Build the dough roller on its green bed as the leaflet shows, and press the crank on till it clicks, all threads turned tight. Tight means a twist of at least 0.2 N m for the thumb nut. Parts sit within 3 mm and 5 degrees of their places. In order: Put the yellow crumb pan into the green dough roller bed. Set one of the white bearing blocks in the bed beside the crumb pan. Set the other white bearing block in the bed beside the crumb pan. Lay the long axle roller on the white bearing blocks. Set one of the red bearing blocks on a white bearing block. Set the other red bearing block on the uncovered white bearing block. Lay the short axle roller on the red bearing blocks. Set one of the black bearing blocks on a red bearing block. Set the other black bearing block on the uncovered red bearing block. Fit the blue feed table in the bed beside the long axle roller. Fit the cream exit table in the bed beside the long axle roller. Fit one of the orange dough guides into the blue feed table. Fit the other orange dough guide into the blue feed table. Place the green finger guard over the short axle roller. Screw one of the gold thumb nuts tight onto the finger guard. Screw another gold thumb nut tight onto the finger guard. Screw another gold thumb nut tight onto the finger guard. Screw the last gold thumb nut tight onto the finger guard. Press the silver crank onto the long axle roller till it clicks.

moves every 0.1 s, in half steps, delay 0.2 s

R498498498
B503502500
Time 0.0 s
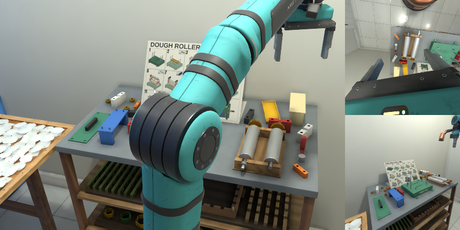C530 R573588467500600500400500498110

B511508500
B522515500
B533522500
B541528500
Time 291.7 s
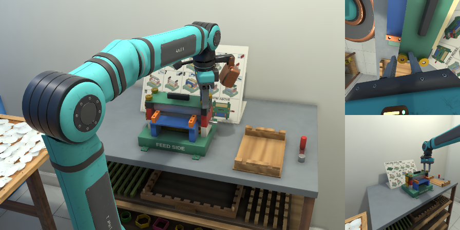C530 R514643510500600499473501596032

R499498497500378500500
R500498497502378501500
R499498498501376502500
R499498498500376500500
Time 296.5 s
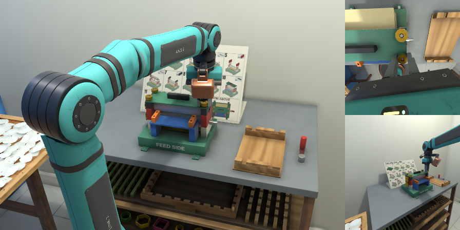C530 R513643510499600500597501477025

hold
R499496498500500500510
R499496498500500500508
R499498498500498500500
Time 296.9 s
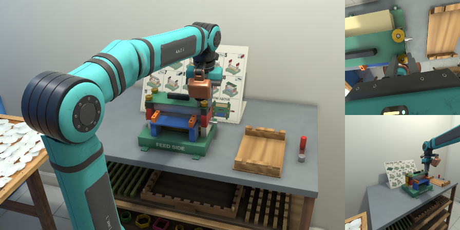C530 R514643510499600500597501475034

R498498499499464498500
R497498497500422498500
R497498496500390500500
R498498498500380500500
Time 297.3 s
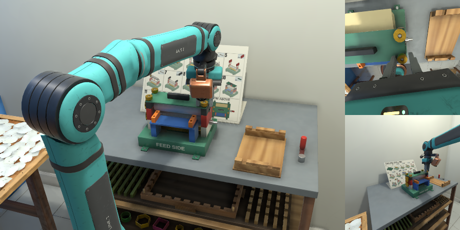C530 R514643510500600500600500496033

R498498498500378500500
R499498497500378500500
R499498497500378500500
R499498499500378500500
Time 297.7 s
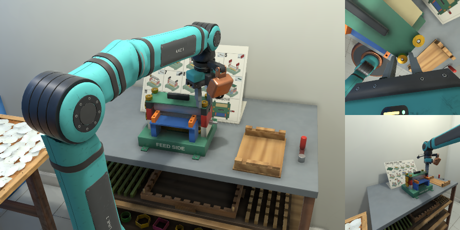C530 R513643510499600500574501568033

R499498498500378500500
R499498498502378499500
R500498498502378500500
R498496498500378500500
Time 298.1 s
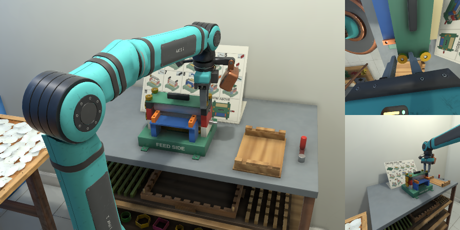C530 R514643510500600499493501600033

R498496498500378500500
R499498497500378500500
R499498497502378501500
R499498499500378500500
